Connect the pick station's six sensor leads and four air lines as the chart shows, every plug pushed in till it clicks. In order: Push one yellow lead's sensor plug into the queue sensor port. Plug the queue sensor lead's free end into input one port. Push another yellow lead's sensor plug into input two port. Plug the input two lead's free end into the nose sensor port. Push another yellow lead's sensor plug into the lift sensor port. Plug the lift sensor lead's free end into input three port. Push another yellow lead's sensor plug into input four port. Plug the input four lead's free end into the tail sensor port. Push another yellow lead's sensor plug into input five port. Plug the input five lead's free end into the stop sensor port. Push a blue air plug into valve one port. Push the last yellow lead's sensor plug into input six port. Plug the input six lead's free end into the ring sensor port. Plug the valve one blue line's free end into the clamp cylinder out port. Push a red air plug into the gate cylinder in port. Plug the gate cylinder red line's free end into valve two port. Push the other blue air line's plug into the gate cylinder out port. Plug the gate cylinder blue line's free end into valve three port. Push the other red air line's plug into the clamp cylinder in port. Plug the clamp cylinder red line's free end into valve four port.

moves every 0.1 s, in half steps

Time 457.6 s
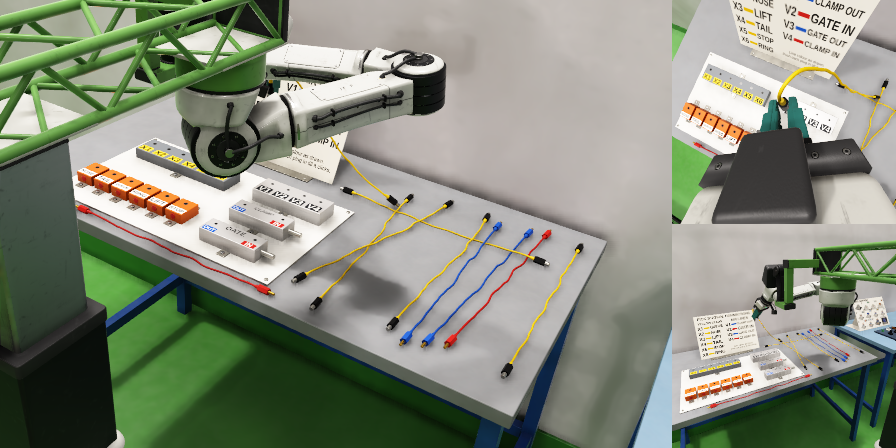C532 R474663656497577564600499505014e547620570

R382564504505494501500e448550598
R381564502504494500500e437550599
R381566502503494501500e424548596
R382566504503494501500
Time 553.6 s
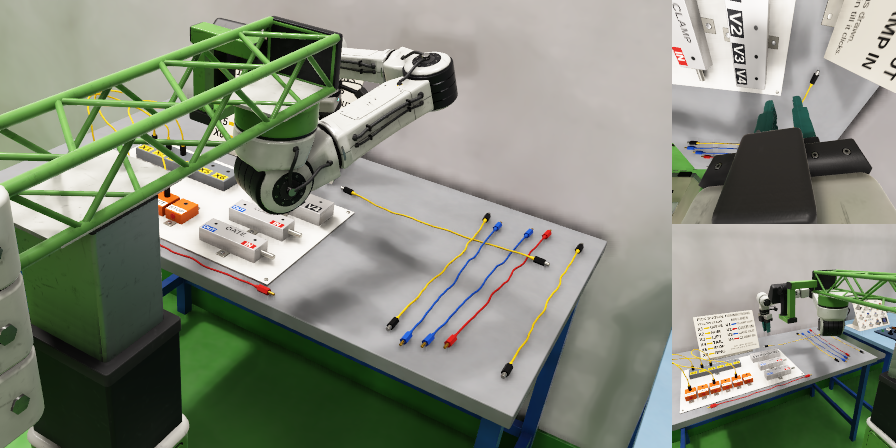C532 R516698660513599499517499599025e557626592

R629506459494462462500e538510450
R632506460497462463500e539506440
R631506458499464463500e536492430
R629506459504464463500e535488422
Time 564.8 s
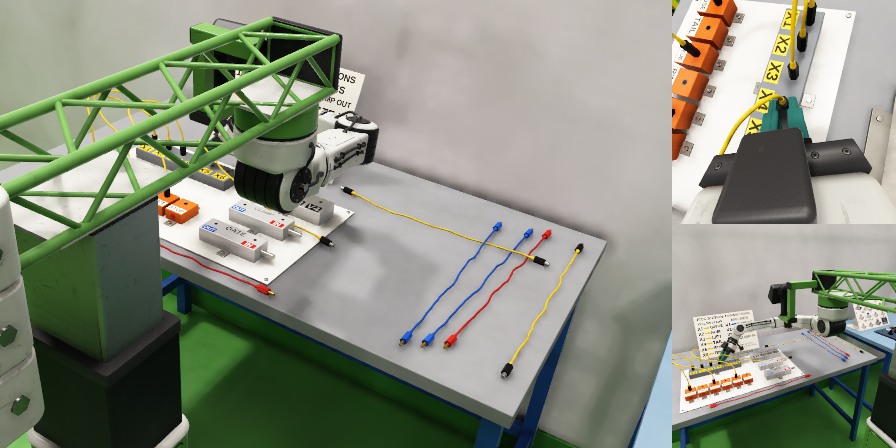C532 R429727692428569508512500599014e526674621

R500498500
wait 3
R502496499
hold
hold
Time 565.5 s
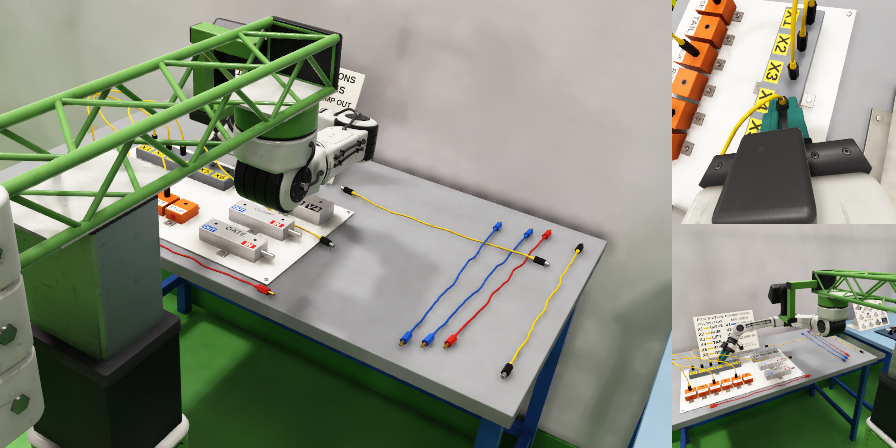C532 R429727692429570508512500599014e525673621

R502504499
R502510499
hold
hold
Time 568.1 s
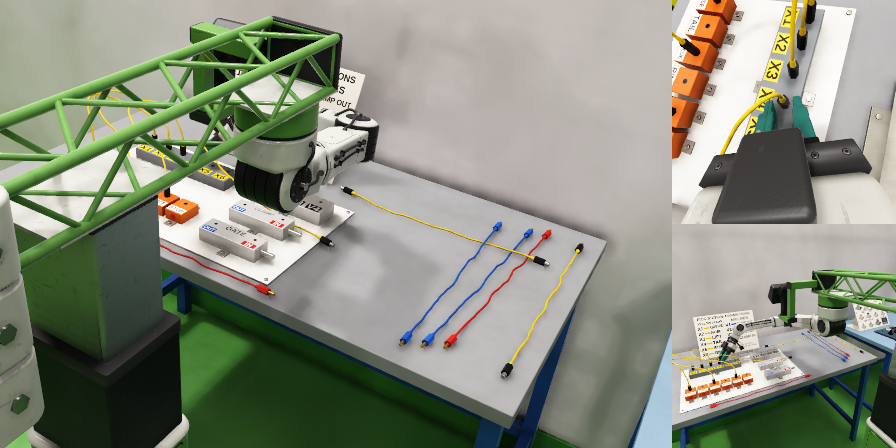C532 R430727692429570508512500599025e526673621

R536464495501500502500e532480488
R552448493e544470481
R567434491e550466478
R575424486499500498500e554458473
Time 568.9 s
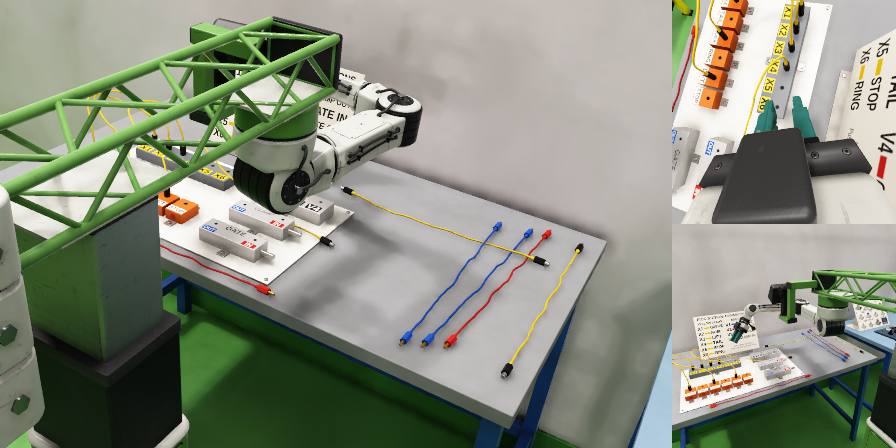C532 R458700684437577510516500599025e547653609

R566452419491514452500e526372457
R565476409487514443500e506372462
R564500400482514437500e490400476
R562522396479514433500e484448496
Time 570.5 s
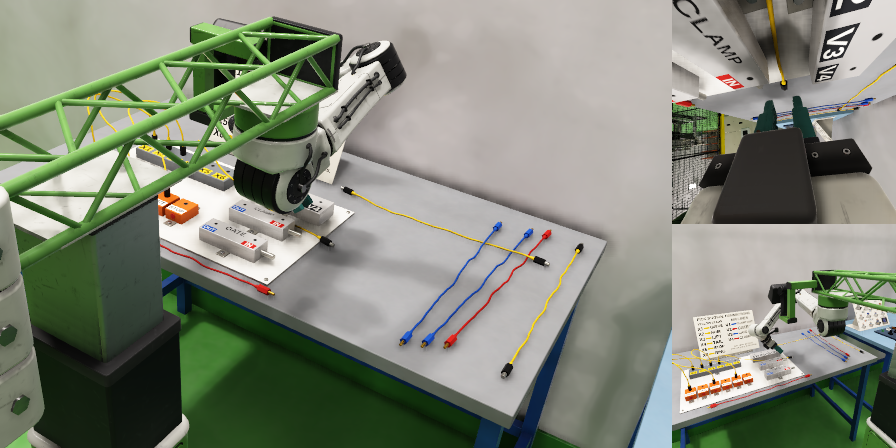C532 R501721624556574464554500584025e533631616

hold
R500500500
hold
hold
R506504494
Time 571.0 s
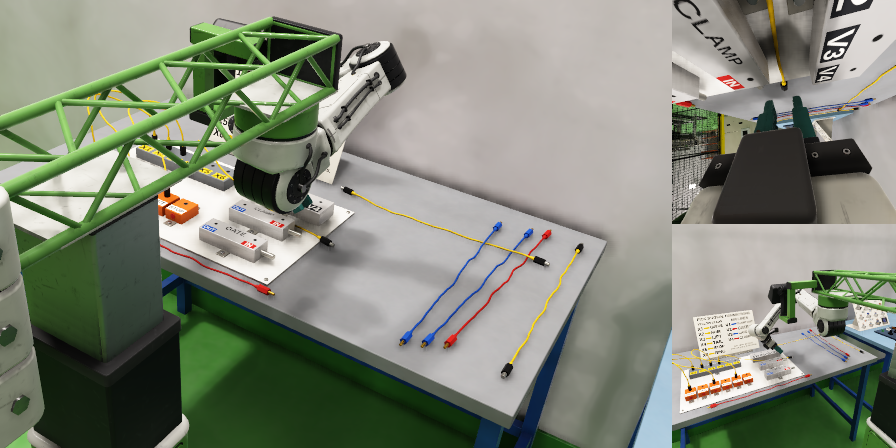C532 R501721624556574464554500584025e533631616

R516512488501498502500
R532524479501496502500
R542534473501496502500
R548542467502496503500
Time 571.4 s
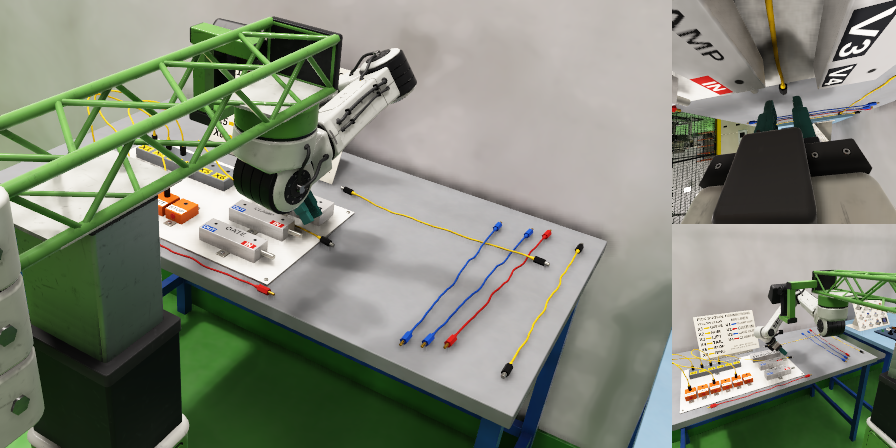C532 R508727619556575466552500585025e539633613

R546544468502494503500e535514477
R535540477e526516485
R522532487501498502500e514518492
R510522494e513516495
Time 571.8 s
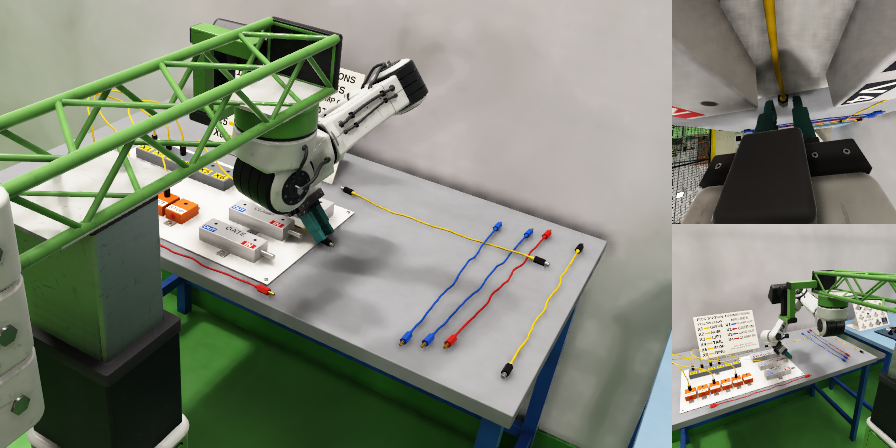C532 R515735615556576467550500586025e545637609

R504512495e506510499
R502506499
R500502500
hold
hold
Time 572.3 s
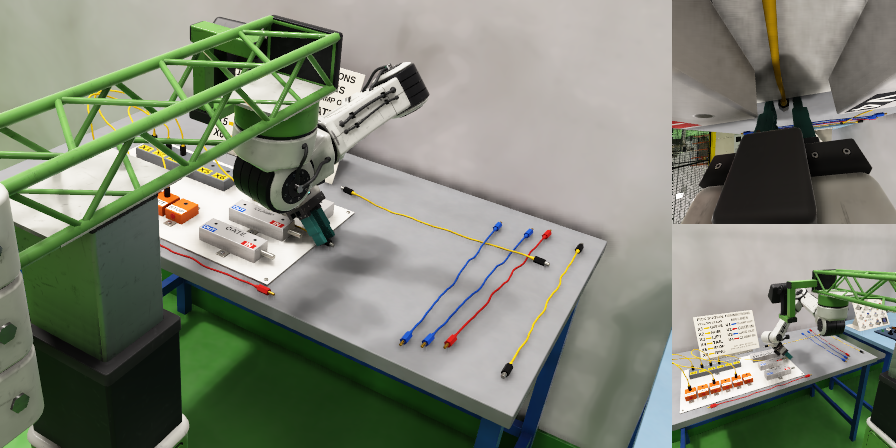C532 R515737615556577467550500586025e545638609

R500498500500500500474
hold
R500500500
hold
hold
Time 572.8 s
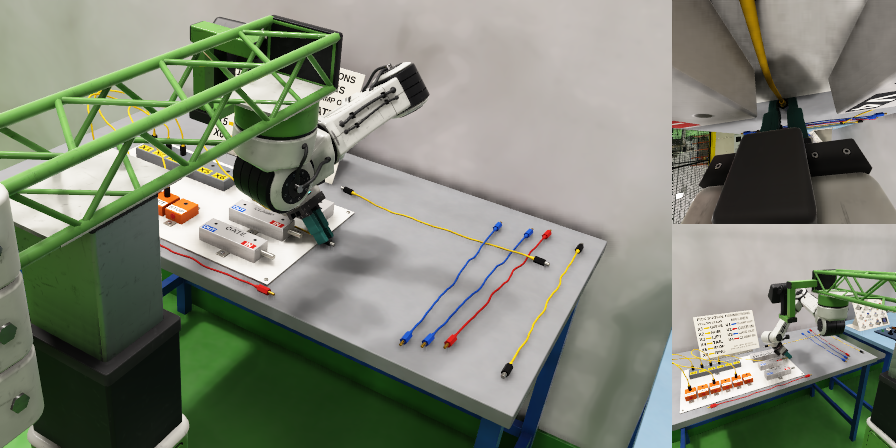C532 R515737615555577467550500586013e545638609

hold
hold
hold
hold
hold
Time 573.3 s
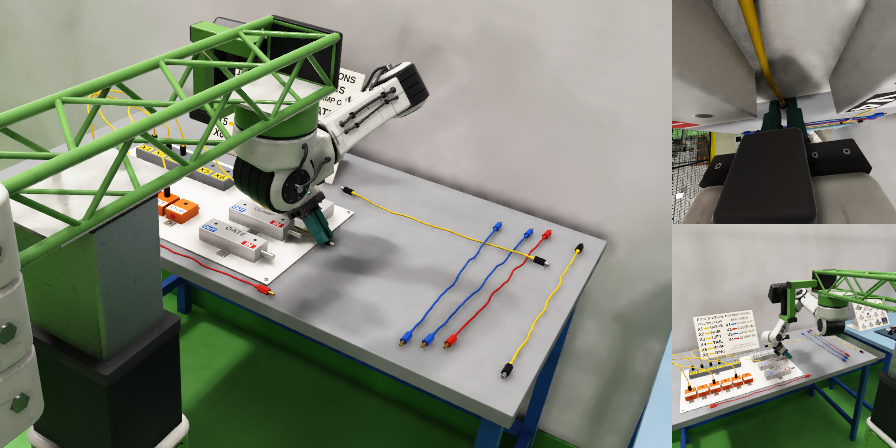C532 R515737615555577467550500586013e545638609

R498492501
R497482502
R490468506501502502500
R481456511503504505500
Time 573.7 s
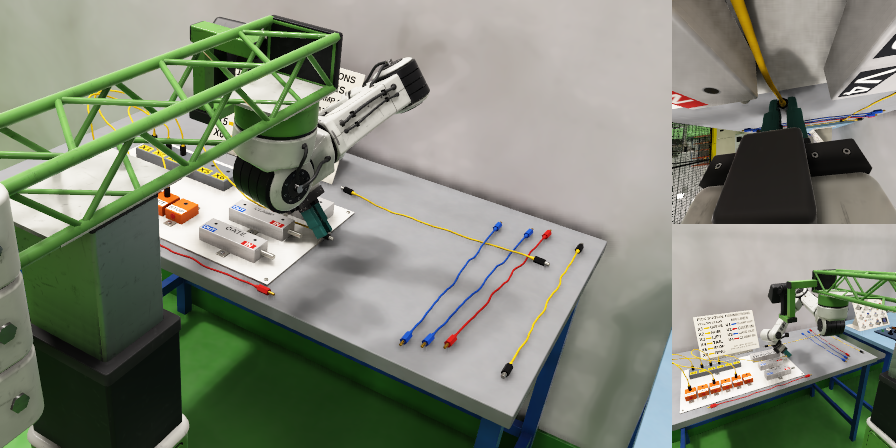C532 R513732616555577468551500586013e545636609

R463444524507510512500
R447436536513516518500e496454486
R429436549519524524500
R415440557523530531500e513498486
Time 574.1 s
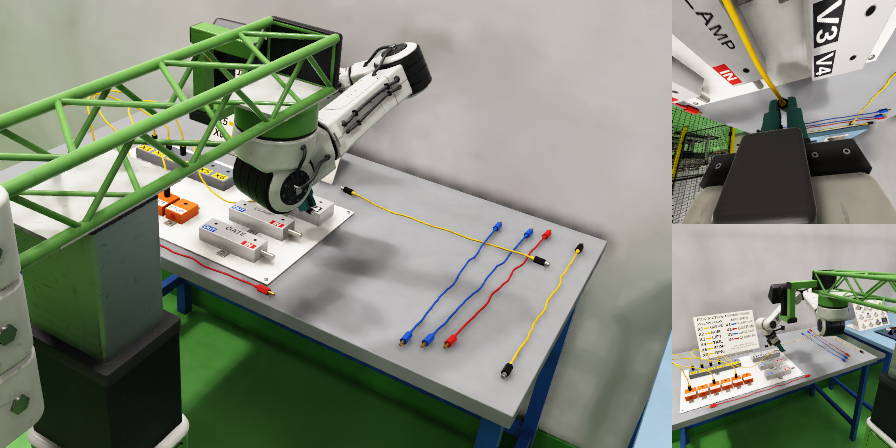C532 R501719624538588471562499578013e545627606

R407444563526532533500e517514490
R409450562530532531500
R418456555527528526500
R435466543523524519500
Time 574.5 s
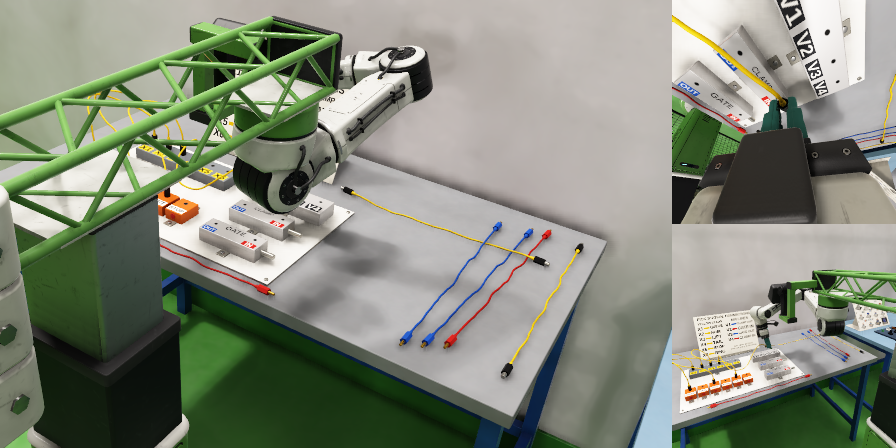C532 R483708637514598483578500563013e547628605

R454476529517516513500
R473486518510510508500
R489494509505504504500
R497498502
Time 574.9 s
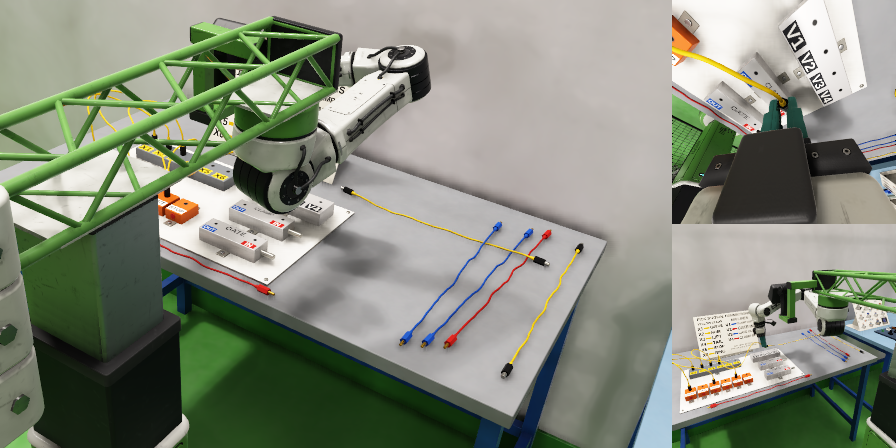C532 R478706640508599489582500558013e546628605

hold
hold
hold
R500496500e497490499
R500488500e497482499
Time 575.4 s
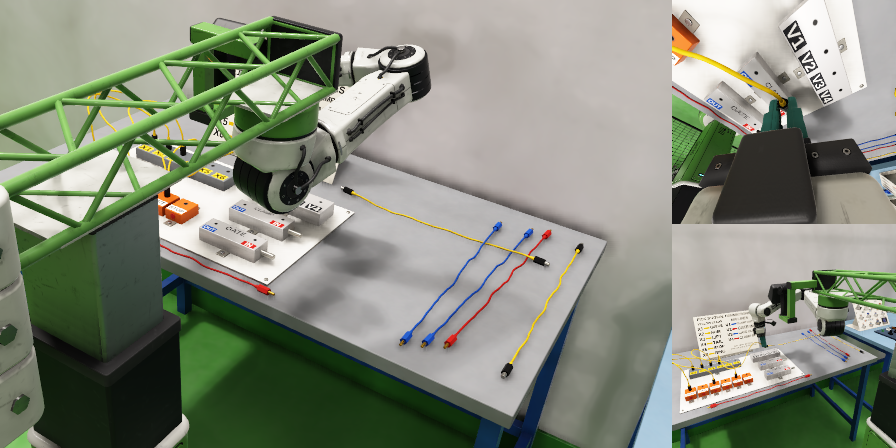C532 R478706640508599489581500558013e546627605

R500474500e500472500
R500462500e500462500
R500452500e500456500
R499444498e501452497
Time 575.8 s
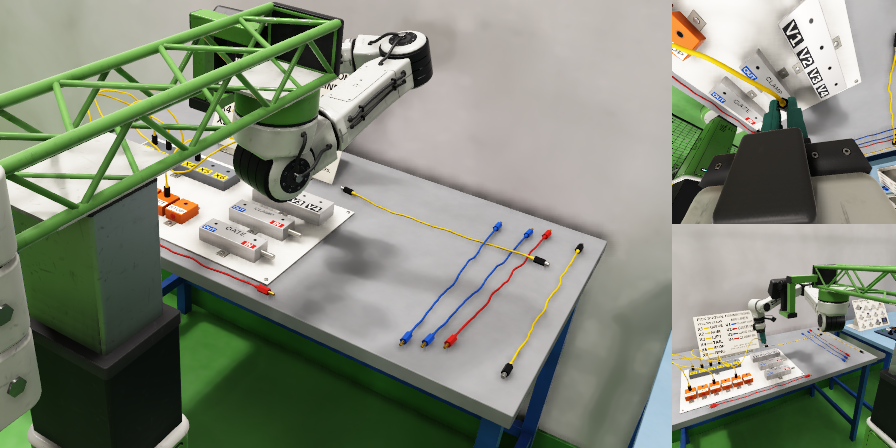C532 R478698640508599489581500558013e546620605

R499448498e501454497
R500456500e500458500
R500460500e500458500
R500458500e500458500
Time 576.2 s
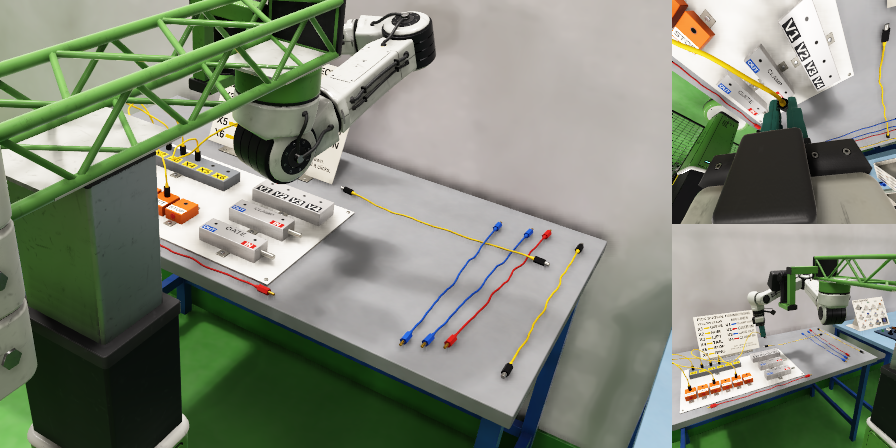C532 R477688640508599489581500558013e546610605

R500460500e500460500
R500460500e500460500
R500460500e500460500
R499460498e500460500
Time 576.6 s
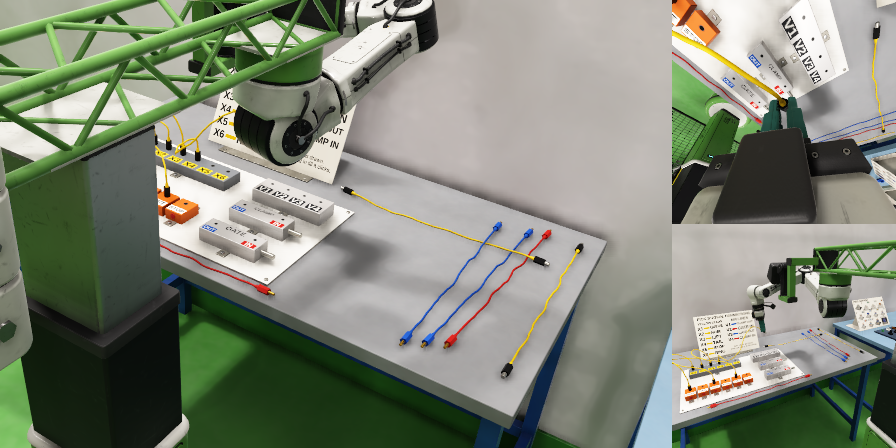C532 R477679640508599489581500558013e546602605

R500462500e500462500
R500464500e500464500
R500464500e500464500
R499462498e500464500
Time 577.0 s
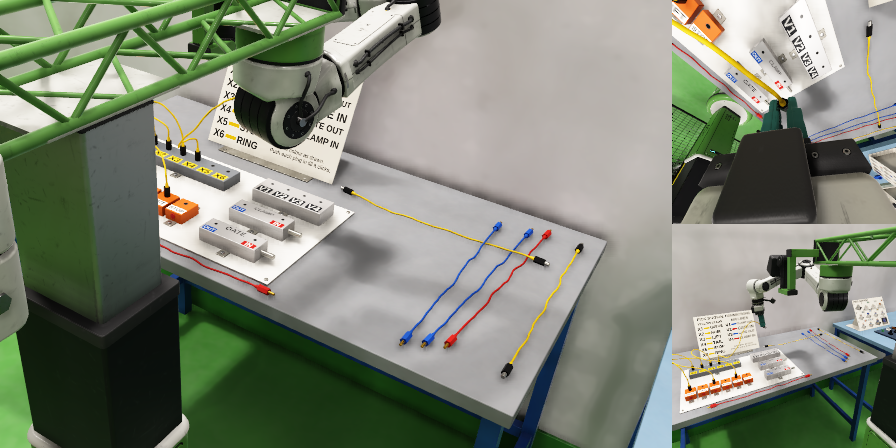C532 R477671640508599489581500558013e546594605

R500464500e501464502
R500474500e501468502
R500488500e501480502
hold
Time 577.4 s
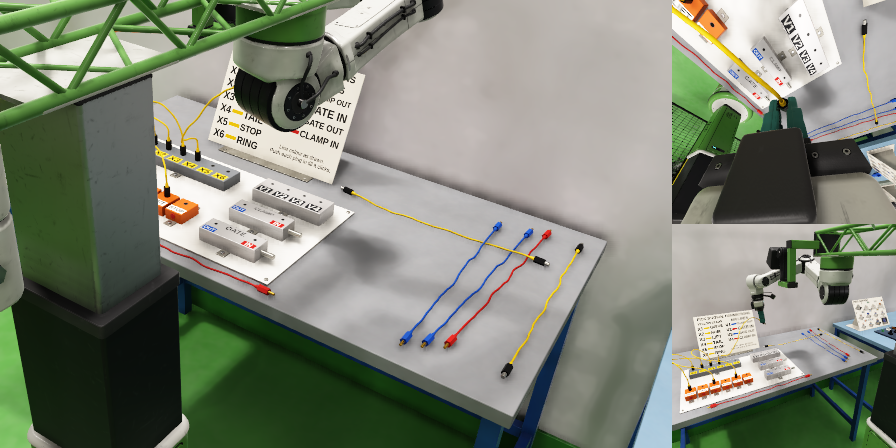C532 R478666640508599489581500558013e546587605

hold
hold
B504505500
B511516500
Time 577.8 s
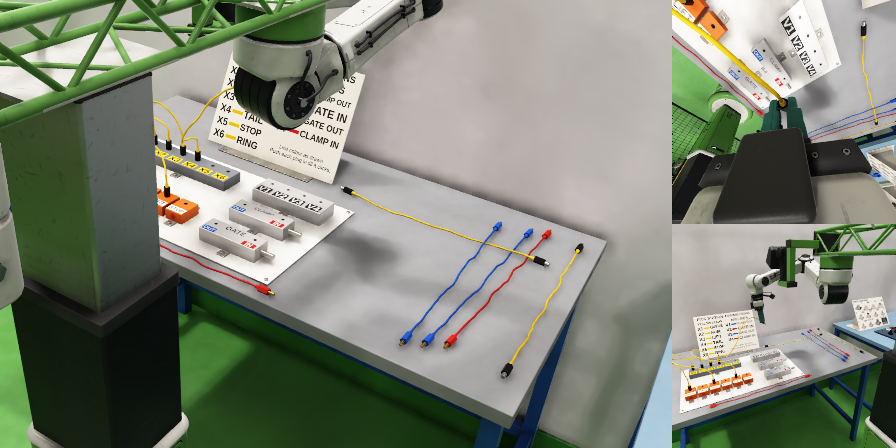C532 R477666642508599489581500558013e545587606

R498500504 B517526500
B520529501
B517525500
B510515500
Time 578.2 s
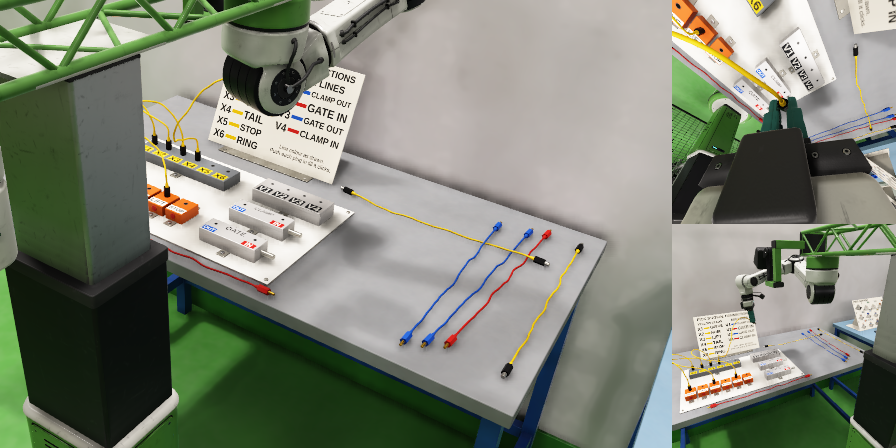C532 R471666654508599489581500558013e539587619

hold
hold
hold
hold
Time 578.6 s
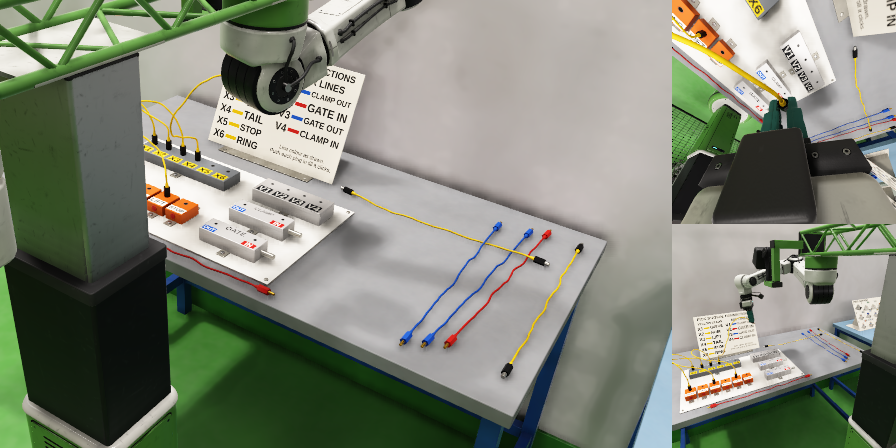C532 R470666655508599489581500558013e538587620

hold
hold
hold
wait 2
R490500503504500502500
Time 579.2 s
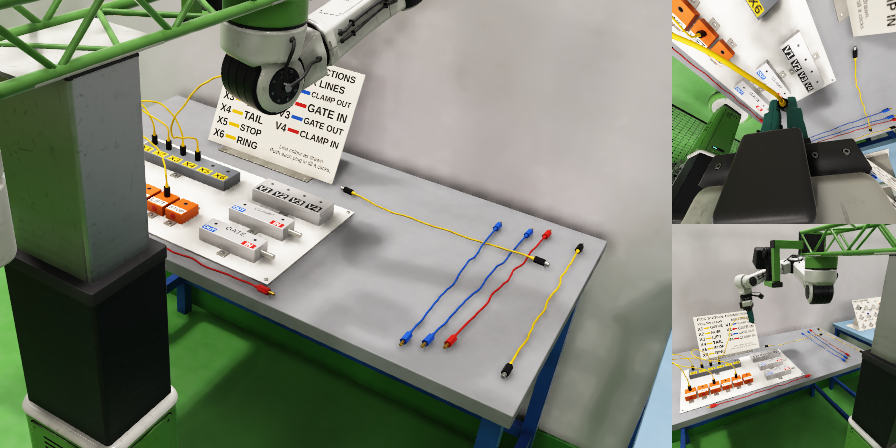C532 R470666655508599489581500558013e538587620

R477502509507502505500
R457504518512504509500
R438506525519506512500
R415510529526508517500e474516527
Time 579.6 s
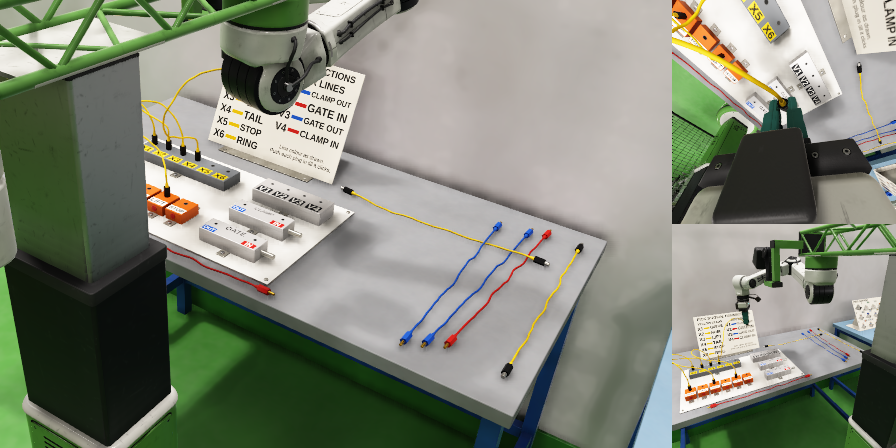C532 R459667659501600500583500555013e536590623

R395516527533512520500e466522534
R385520517535516521500e460532539
R381524502538520522500e452544544
R380530482537522520500
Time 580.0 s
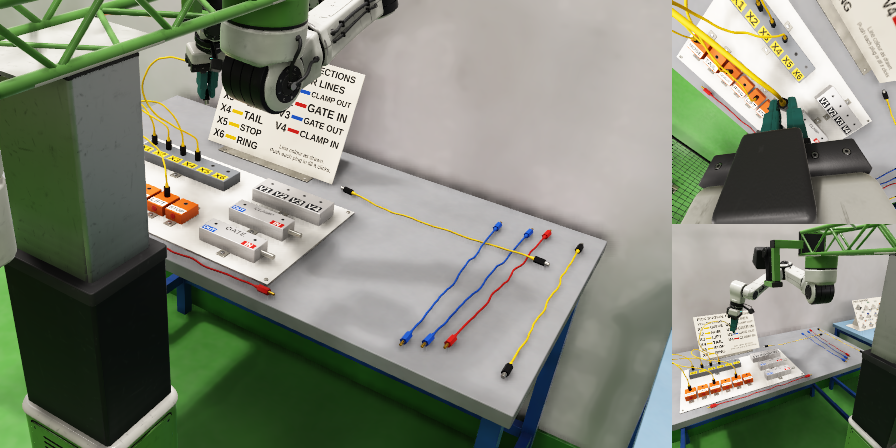C532 R435672662488596526590499544013e527596631

R380534468539524519500
R378534462540526516500
R379536460539528515500e355576557
R382540460534528510500e332572545
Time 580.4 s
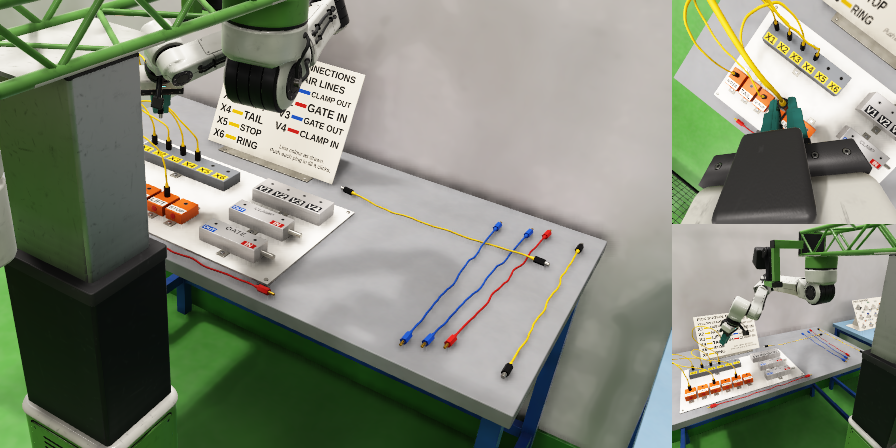C532 R410680654486584553597500526013e503611644

R386544463530528508500e322570525
R391550469524528505500e326570504
R398554476520526502500e342562488
R415560494513522502500e378558478
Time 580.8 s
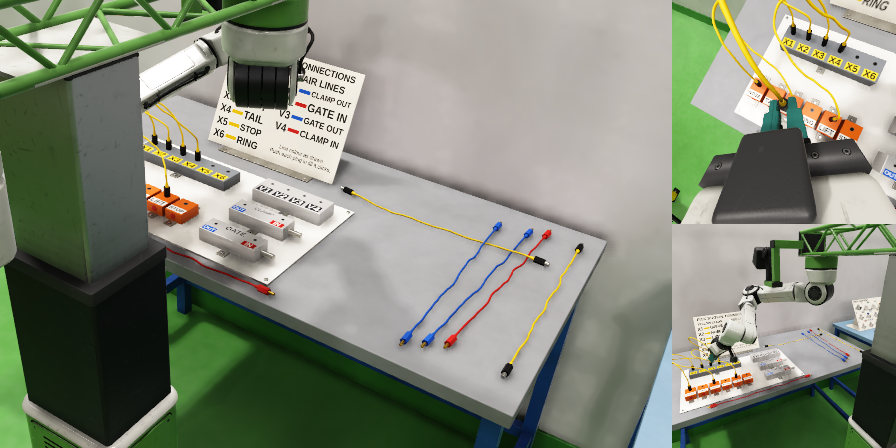C532 R387691648496573568600500506013e467625646

R437564511507518500500e417550477
R462566534504510500500e455540482
R479570552503504501500e481536488
R493572560501502502500e500532493
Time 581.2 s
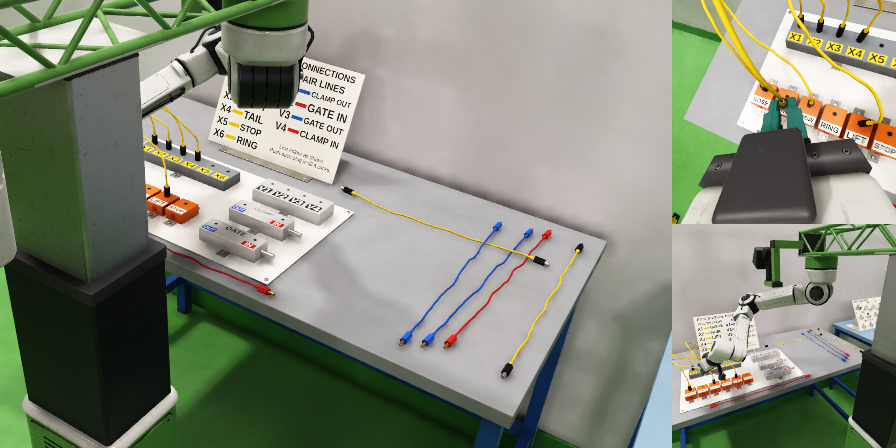C532 R380706656501571571600500498013e455635641

R499572558e503528494
R503564549e501524495
R503556537
R503542521
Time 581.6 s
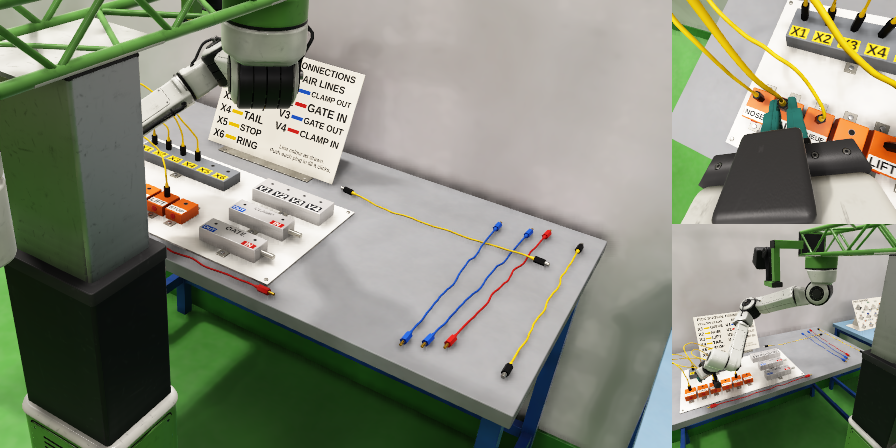C532 R380719665501571570600500498013e455641640

R503530510
R502516503
R501508502
hold
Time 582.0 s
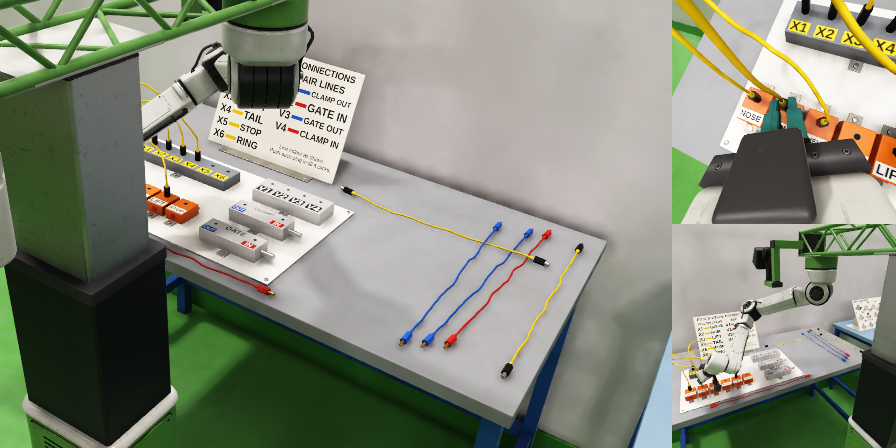C532 R380722666501571570600500498013e455644639

hold
hold
hold
hold
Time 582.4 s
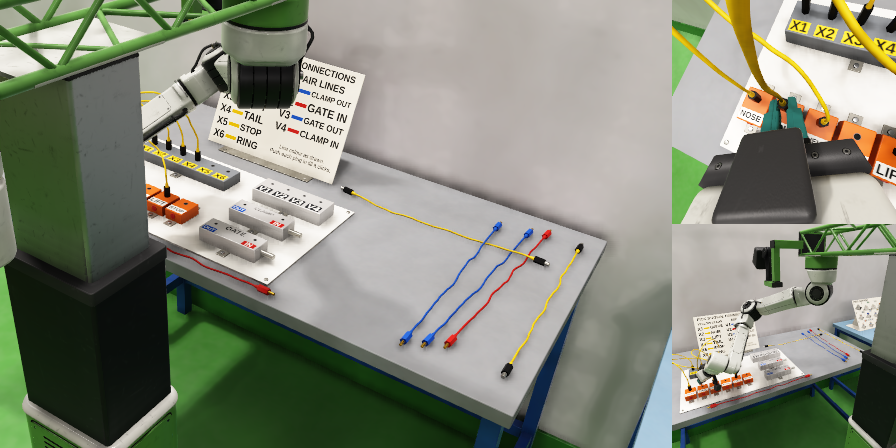C532 R380722666501571570600500498013e455644639

hold
hold
hold
hold
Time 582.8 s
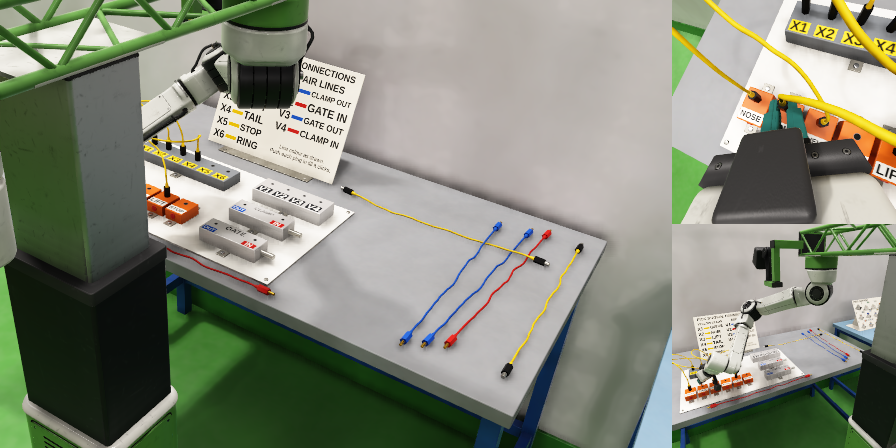C532 R380722666501571570600500498013e455644639

hold
hold
hold
hold
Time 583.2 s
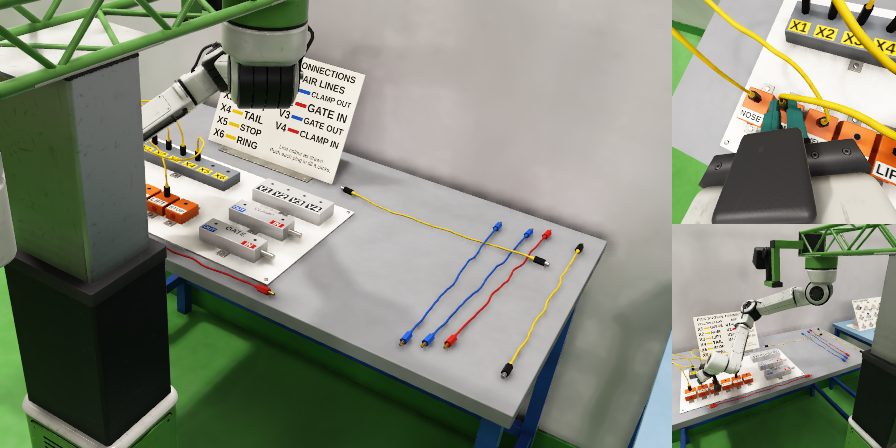C532 R380722666501571570600500498013e455644639

hold
hold
hold
hold
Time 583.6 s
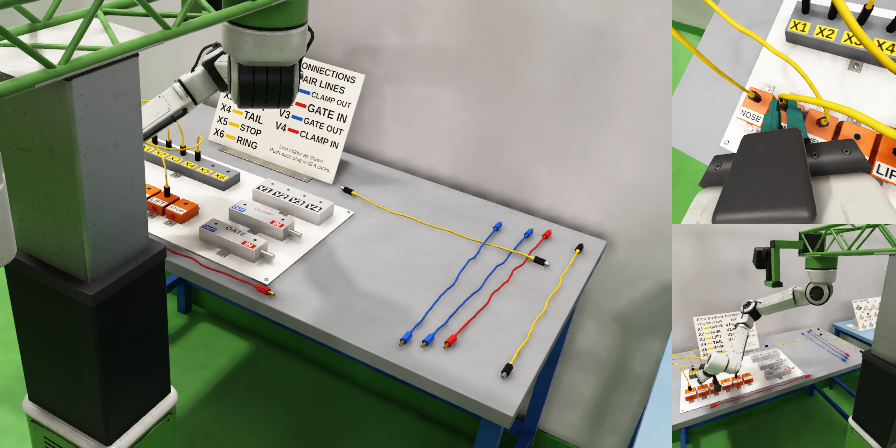C532 R380722666501571570600500498013e455644639

hold
hold
R502506496
R503512494
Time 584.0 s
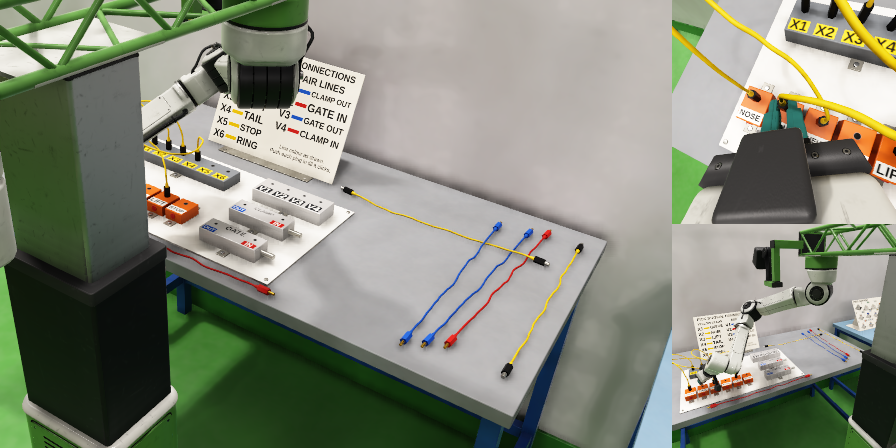C532 R380723665501571570600500498013e455644639

R502512496
R500508500
R500508500
R500508500
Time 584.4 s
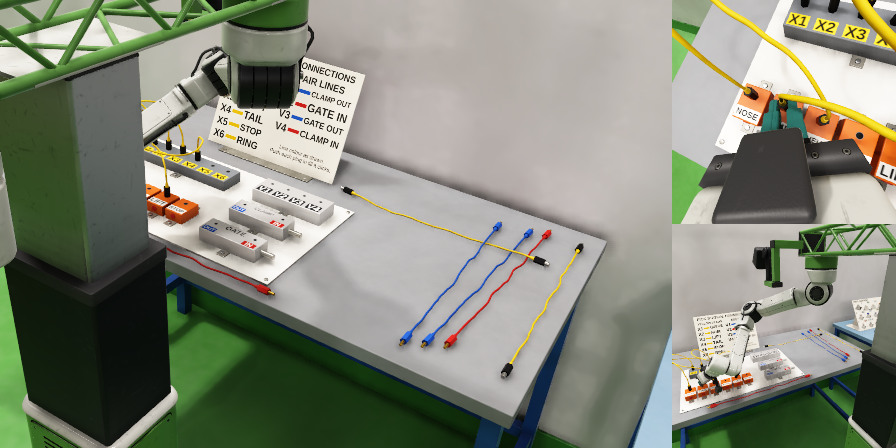C532 R380725665501571570600500498013e455646638

R500508500
R500508500e497498499
R501506497
hold
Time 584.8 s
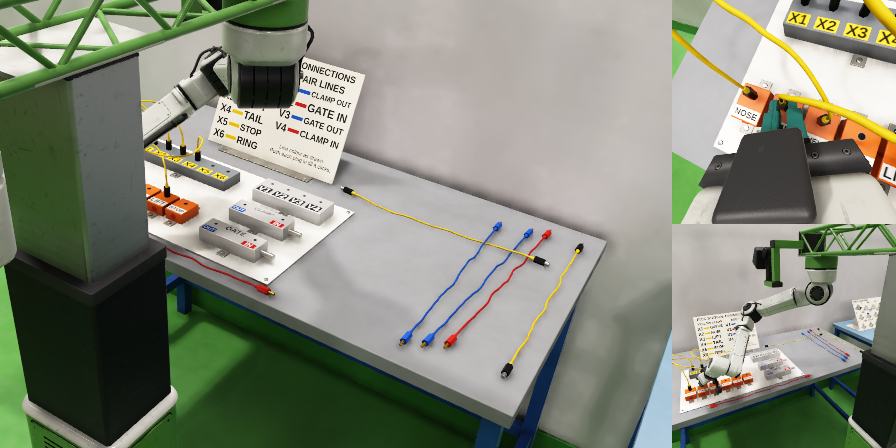C532 R380726665501570571600500498013e454646638

R501504497
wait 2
R501510497
R501516497
R501522497
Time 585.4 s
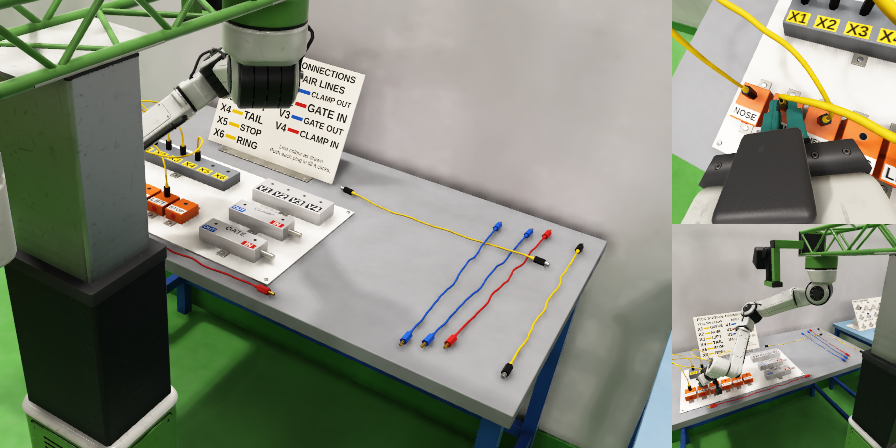C532 R380727665501570571600500498013e454646638

R501526497
R501524497
R501516497
R501510497
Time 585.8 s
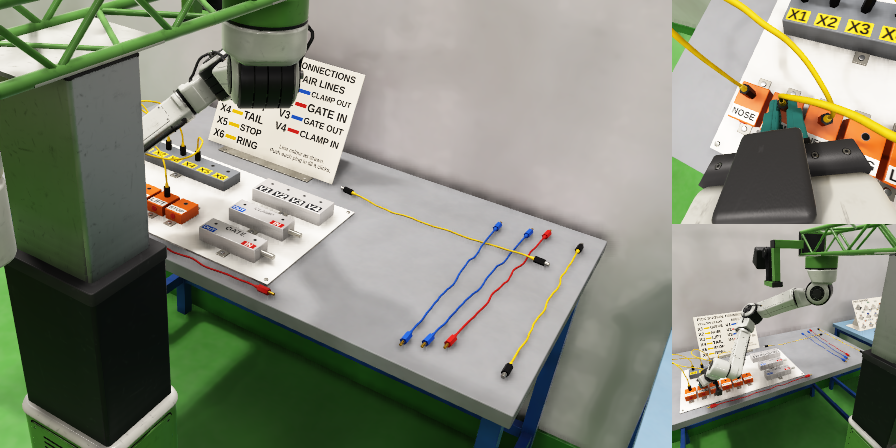C532 R380728665501570572600500498013e454648637

R501504497
R501500497
R501498497
hold
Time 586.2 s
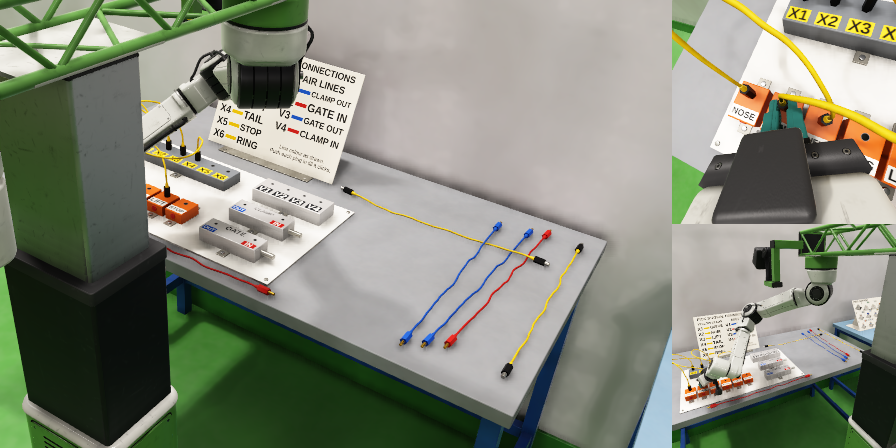C532 R380728665501571571600501498013e454648637

hold
R500498500500500500500
hold
hold
hold
R500500500500500500513
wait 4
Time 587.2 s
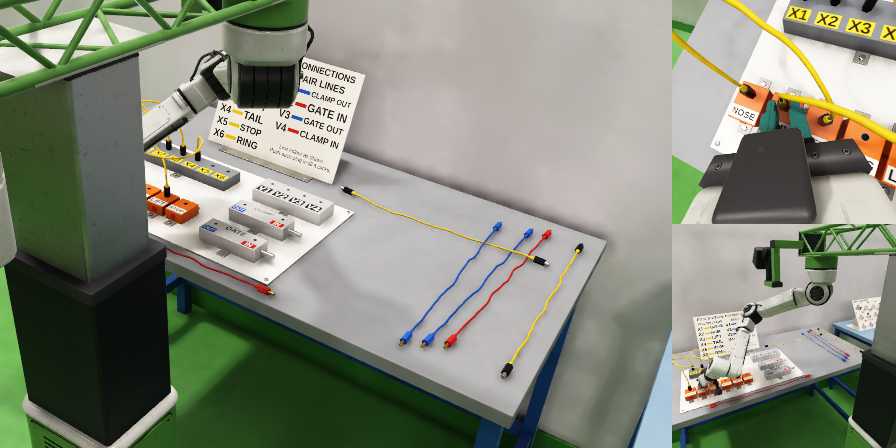C532 R380728665501571571600501498023e454648637

hold
hold
hold
Re506508499
Re517530493
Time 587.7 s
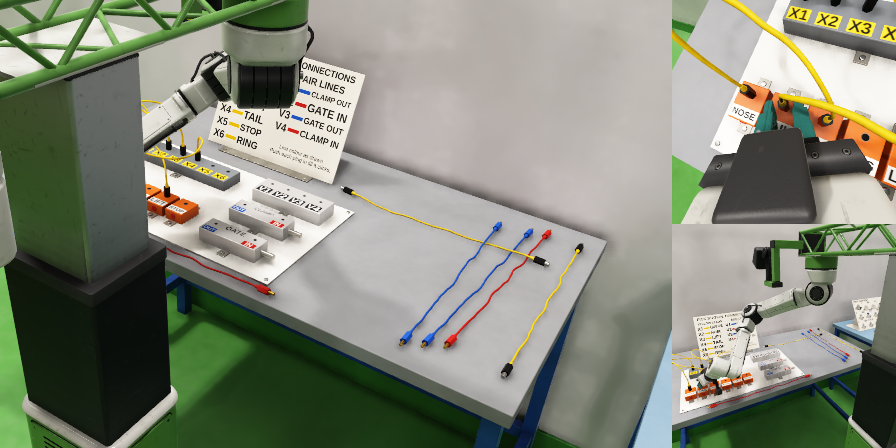C532 R380728665501571571600501498026e455648637

R501500497498500501500e524548486
Re527556479
R500498500500500500500e523558475
Re519558473
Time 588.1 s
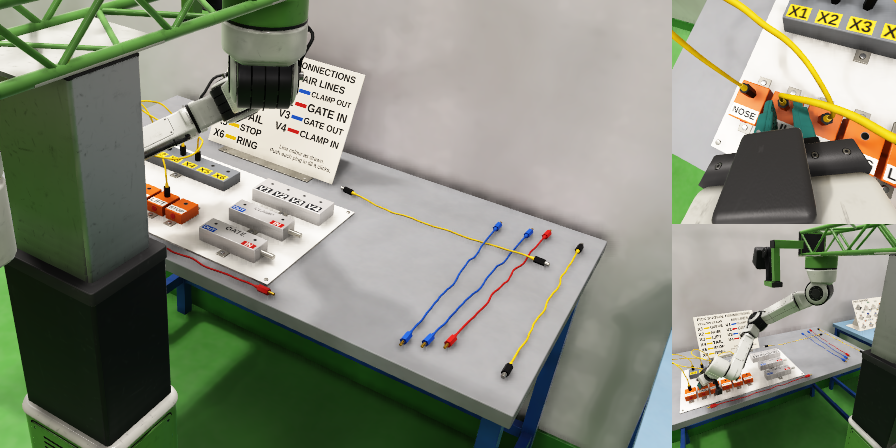C532 R380728665501571570600501498026e460659633

Re516554472
R500496496
R500488488
R500474477
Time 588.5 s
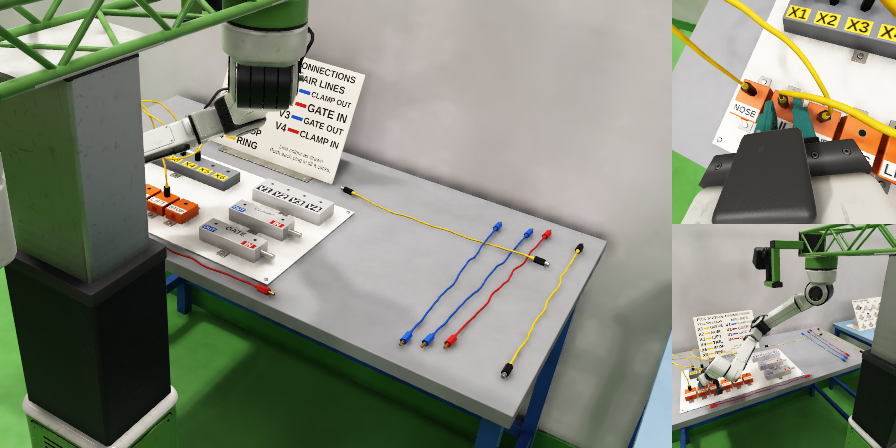C532 R380726663501571570600501498026e462666630

R500464465
R499450450502500499500e495486507
R499436436e491482508
R503426429500498500500e495486507
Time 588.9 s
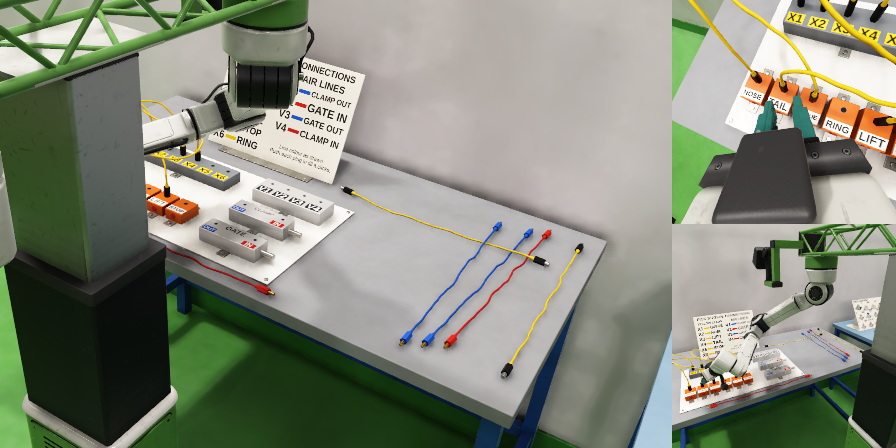C532 R380716654500571571600501499026e462664631

R511422431497494499500e505488509
R530424448495484499500e536482518
R551428468492472498500e572470528
R575436493486458496500e622454535
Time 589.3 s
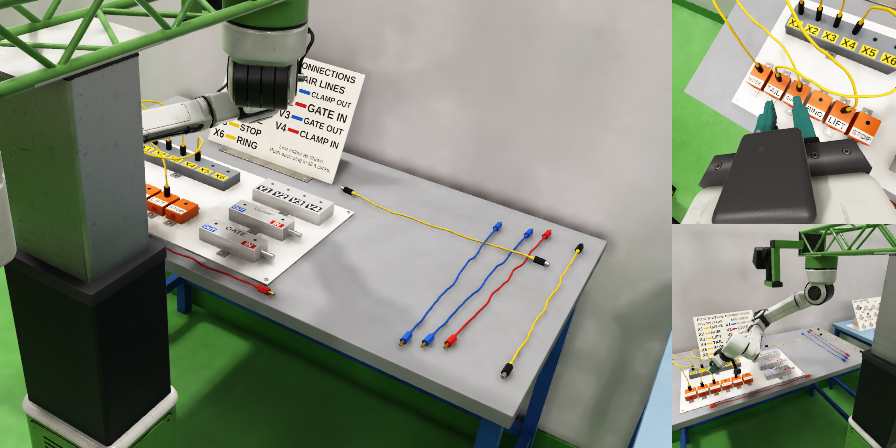C532 R388699642490574566599501515026e469660635

R594440514484446496500e667446525
R608442527482438492500e699436507
R616444532481434491500e707414486
R620444534481432488500e696388467
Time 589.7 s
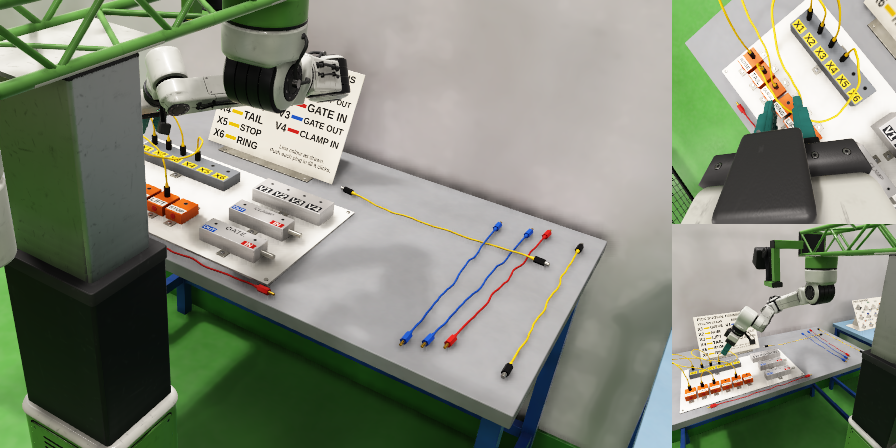C532 R411687648468583547582500557026e508646637

R620444534483432487500e679368449
R614444533485434486500
R611446532486436485500
R606448531488438484500
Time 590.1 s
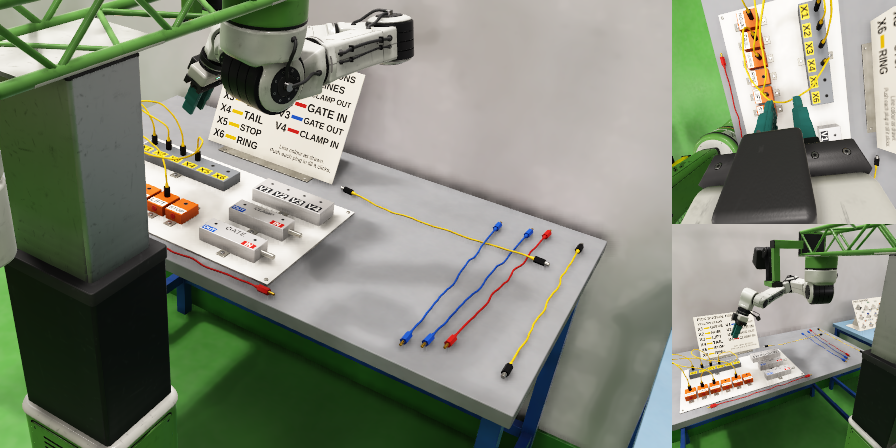C532 R435676655462590521547499588026e538617625

R604448532491442484500
R593452529494446485500
R581458524495452487500
R562468519497464490500
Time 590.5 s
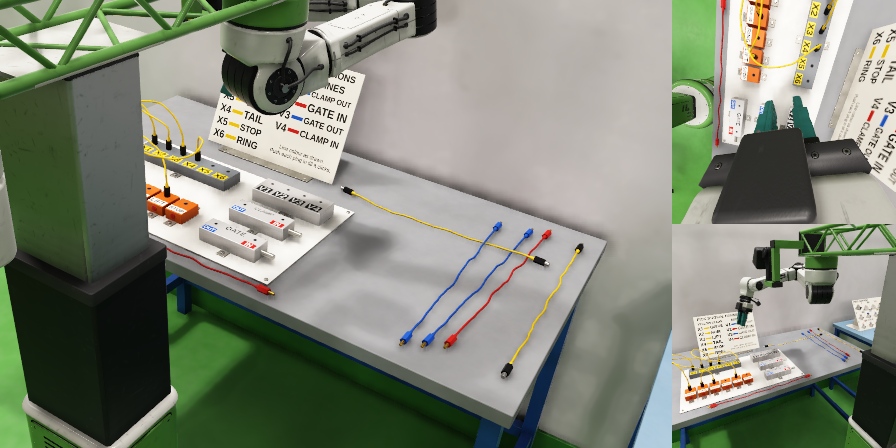C532 R453666661467594504512500599026e546599616

R542478512498476492500
R523488507500488496500
R506496503499496498500
hold
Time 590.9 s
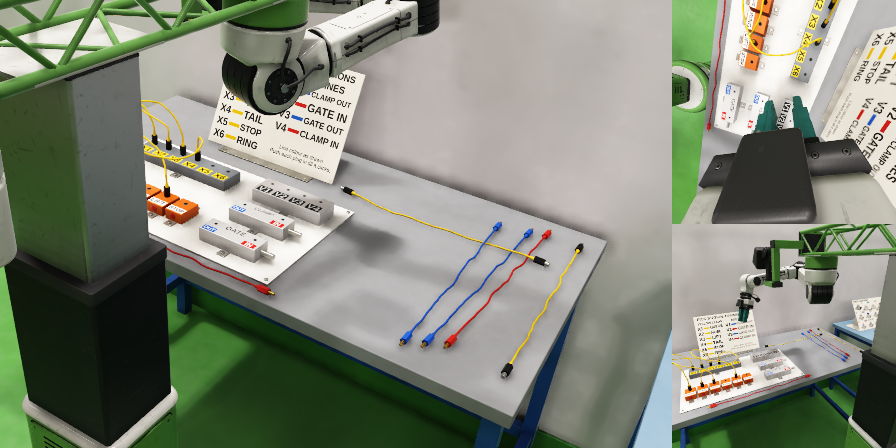C532 R458664662469595501504501600026e547597615

R500500500
hold
B501496500
B506485500
